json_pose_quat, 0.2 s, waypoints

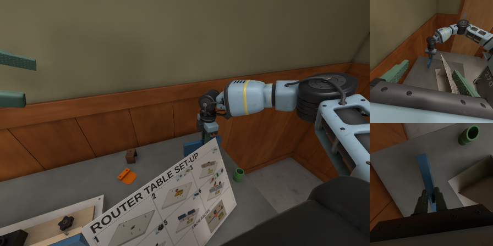R 527 -287 154, 1 0 -100, -100 2 -1, 17. L 401 140 526, 25 -88 -40, -96 -17 -21, 110. Base. Camera 105 -31 593, 77 -28 -57, -34 -94 0
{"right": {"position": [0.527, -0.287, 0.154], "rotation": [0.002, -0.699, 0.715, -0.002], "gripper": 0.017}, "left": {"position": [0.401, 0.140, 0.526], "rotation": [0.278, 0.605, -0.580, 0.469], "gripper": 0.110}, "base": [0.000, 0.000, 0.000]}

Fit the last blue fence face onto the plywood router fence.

{"right": {"position": [0.527, -0.287, 0.155], "gripper": 0.008}, "base": [-0.001, 0.006, 0.012]}
